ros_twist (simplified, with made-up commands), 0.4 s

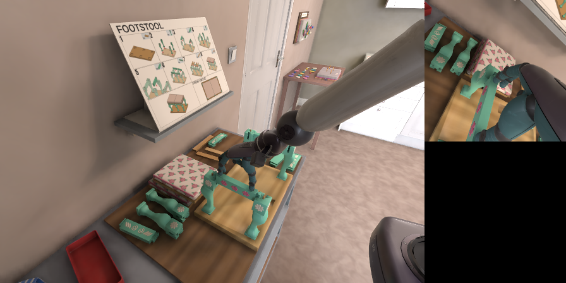R 482 -122 237, 3 -1 -100, 96 -29 3, 87, tips 15 -4 124, 24 97 125, 7 97 125, -10 40 66, -21 39 59. Base. Camera 389 325 659, 30 -78 -55, -93 -36 1

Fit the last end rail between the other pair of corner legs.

twist: {linear: {x: 0.018, y: -0.003, z: -0.022}, angular: {x: 0.00, y: -0.01, z: 0.00}}
gripper: {position: 0.086}
thumb: {thumb_x: 0.000, thumb_y: 0.000, thumb_z: 0.000}
index: {index_x: 0.000, index_y: 0.000, index_z: 0.000}
middle: {middle_x: 0.000, middle_y: 0.000, middle_z: 0.000}
ring: {ring_x: 0.000, ring_y: 0.000, ring_z: 0.000}
little: {little_x: 0.000, little_y: 0.000, little_z: 0.000}
cmd_vel: {linear: {x: 0.000, y: 0.000}, angular: {z: 0.000}}
